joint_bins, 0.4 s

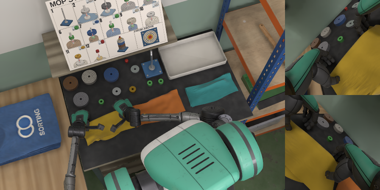R joints 41 10 -75 78 3 -61 65, 483 82 19, 9 2 -100, 97 21 9, 46, tips 15 17 124, 21 78 125, 4 77 125, -12 78 121, -28 80 109. L joints 17 44 -34 91 38 -44 12, 504 248 17, 2 -1 -100, -96 28 -3, 46, tips 15 -16 125, 21 -77 125, 4 -77 125, -13 -78 122, -28 -79 109. Torso joints 358. Base. Camera -193 180 1709, 39 -13 -91, -39 -92 -4

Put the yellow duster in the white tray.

130 126 130 122 130 132 125 122 128 128 128 128 128 128 128 128 128 128 128 128 128 128 128 128 128 128 128 128 128 128 121 128 128 128 128 128 128 128 128 128 128 128 128 128 128 128 128 128 128 128
